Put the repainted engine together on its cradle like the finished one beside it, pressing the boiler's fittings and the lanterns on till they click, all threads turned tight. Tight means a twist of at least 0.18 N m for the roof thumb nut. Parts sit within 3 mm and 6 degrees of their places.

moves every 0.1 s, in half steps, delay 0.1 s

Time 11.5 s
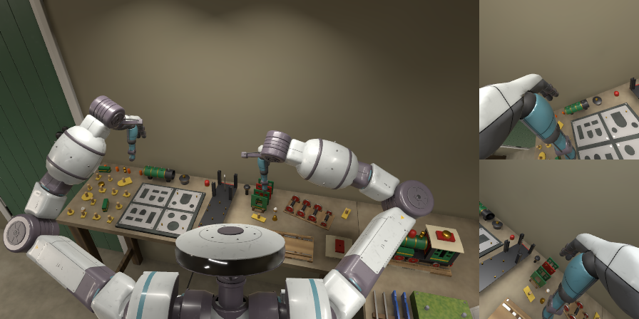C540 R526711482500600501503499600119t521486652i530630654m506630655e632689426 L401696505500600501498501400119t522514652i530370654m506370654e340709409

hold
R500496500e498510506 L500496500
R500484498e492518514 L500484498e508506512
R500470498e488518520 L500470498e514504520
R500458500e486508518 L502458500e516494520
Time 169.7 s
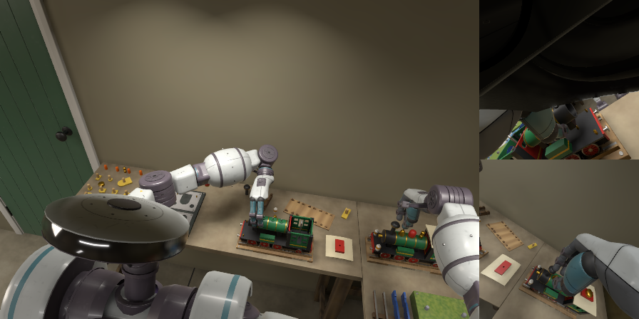C540 R640712428501600500520499598013t522541653i534575655m509574654e612662291 L520746455505588453518546587044t522474653i534409654m509409654e429708455

L499506498502498493500
L500506500
L501506502
L500508500
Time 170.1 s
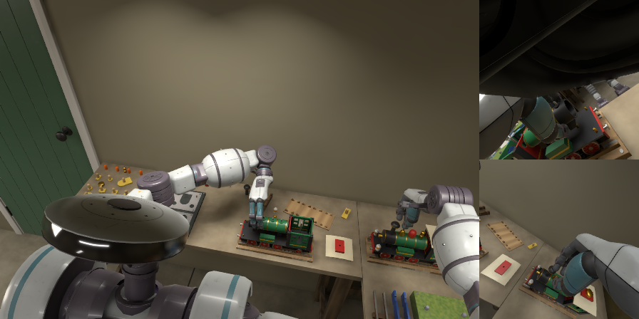C540 R640712428501600500520499598013t522541653i534575655m509574654e612662291 L520747455508588454519544588044t522474653i534409654m509409654e428709456

L500512500
L500512500
L500510500
L499510498
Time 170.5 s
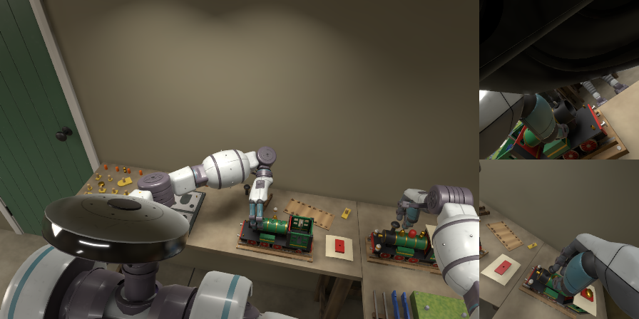C540 R640712428501600500520499598013t522541653i534575655m509574654e612662291 L520749455508588454519545588044t522474653i534409654m509409654e428710455

L500510500
L500510500
L500508500e503498501
Le501494502
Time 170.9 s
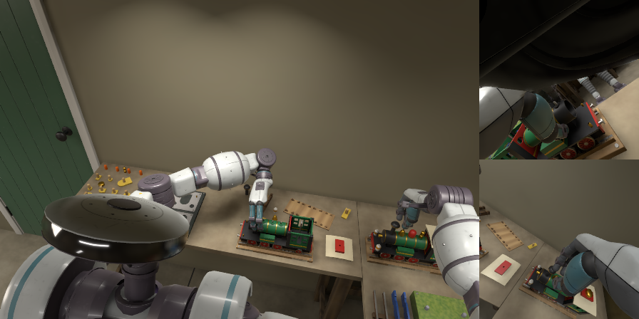C540 R640712428501600500520499598013t522541653i534575655m509574654e612662291 L520751455508588453519545588044t522474653i534409654m509409654e428711455

hold
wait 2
Lt500486497i499507499m500507498
Lt500501500i500501500m500501500
Li500499500m500499500
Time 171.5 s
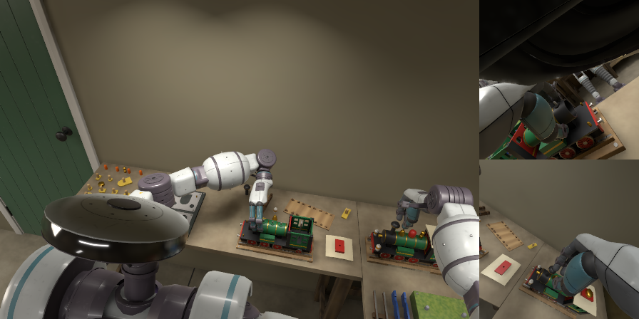C540 R640712428501600500520499598013t522541653i534575655m509574654e612662291 L520752455508588453519545588045t522474653i534409654m509409654e428710455

hold
Lt500499500i500499500m500499500
Lt500500499i500499500m500499500
Lt500503500i500496500m500496500
Li500496500m500496500
Lt500503500i500498500m500498500
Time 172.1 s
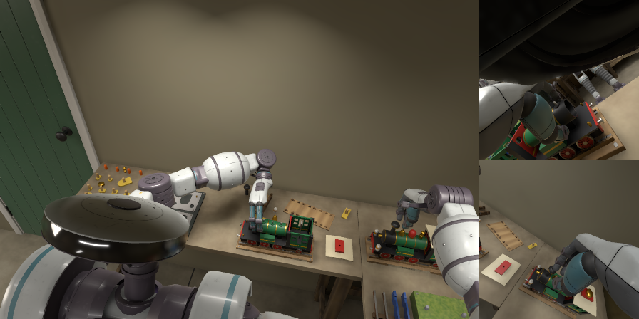C540 R640712428501600500520499598013t522541653i534575655m509574654e612662291 L520752455508588453519545588054t522478653i534405654m509404654e428710455

Lt500502500
L499488503
L499468509
L489448515501496504500t500502500i500499500m500499500
L471438519503486507500e456470521
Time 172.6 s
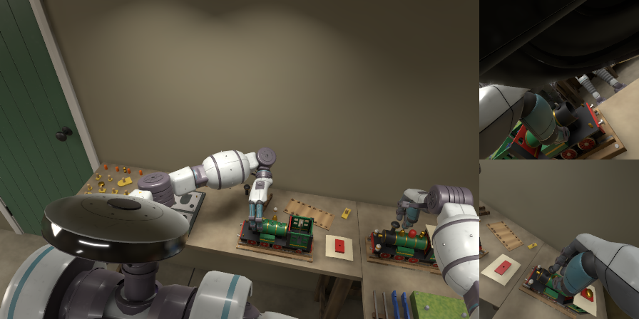C540 R640712428501600500520499598013t522541653i534575655m509574654e612662291 L520747456508588454518545588056t521480653i534404654m509404654e427708456

L444446521506472515500e411472529
L416464521508458522500m500499500e366482529
L398484519510446526500e334488524
L394492519512436525500e320484515
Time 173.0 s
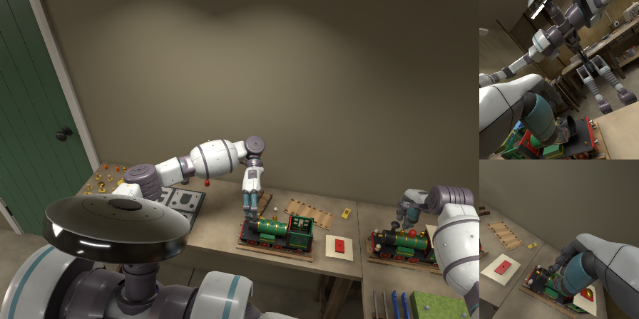C540 R640712428501600501520499598013t522541653i534575655m509574654e612662291 L507738460506592460493540591058t521481653i534403654m509403654e403703462

L398496519512432525500e321480501
L403498521512430525500e329474489
L410500528513430523500e343468480
L416498538514430520500e353460472
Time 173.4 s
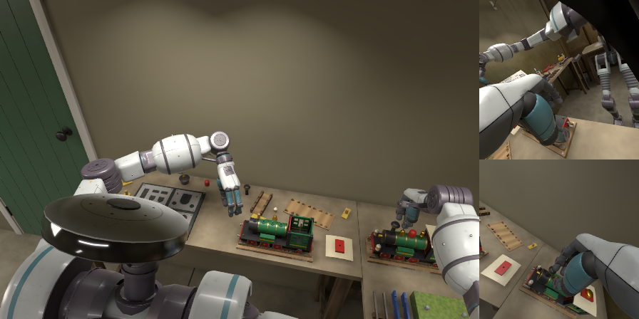C540 R640712428501600501520499598013t522541653i534575655m509574654e612662291 L487738464505596472445526580058t521482653i534403654m509403654e369697460

L421498547515428518500
L425500556515428516500
L428500565516428513500
L431500573517428511500e403456458
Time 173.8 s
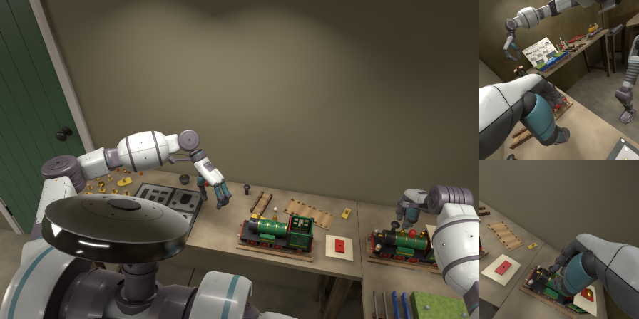C540 R640712428501600501520499598013t522541653i534575655m509574654e612662291 L471738475503599485411509544058t521482653i534403654m509403654e344689453

L436500580518430508500e416456459
L438500585517434504500e433462463
L441502593514448503500e451478472
L444502600510466503500e475490486
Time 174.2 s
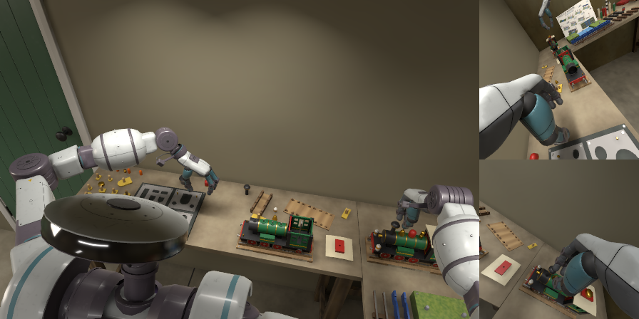C540 R640712427501600501520499598013t522541653i534575655m509574654e612661291 L458738492502600497400502499058t521482653i534403654m509403654e330682446

L445502608505482502500e495500498
L444504617e511506507
L443510620502498499500e522512513
L443522620e530518517
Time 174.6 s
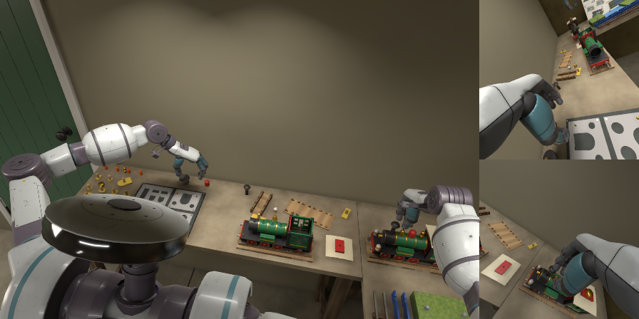C540 R640712428501600500520499598013t522541653i534575655m509574654e612662291 L447738514501600500401501487058t521482653i534403654m509403654e332683447

L447546608e535528519
L457568591e537536518
L471578564e531538514
L483574534e520532507
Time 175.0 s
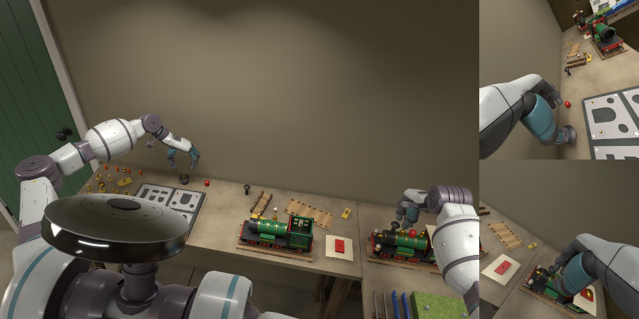C540 R640712428501600500520499598013t522541653i534575655m509574654e612662291 L436748535502600500401502487058t521482653i534403654m509403654e339690450

L494550513
L499528503
L500512500
hold
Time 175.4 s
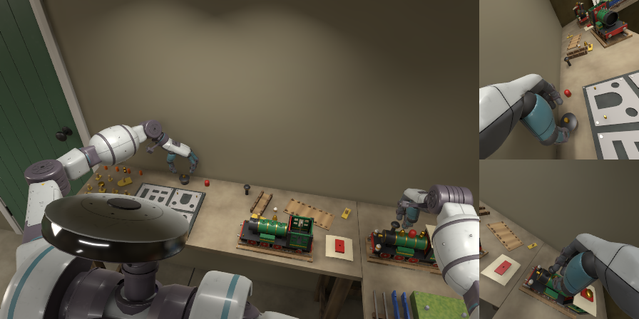C540 R640712428501600500520499598013t522541653i534575655m509574654e612662291 L435757538502600500401502487058t521482653i534403654m509403654e340693451

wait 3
L500500500
hold
hold
L499512498
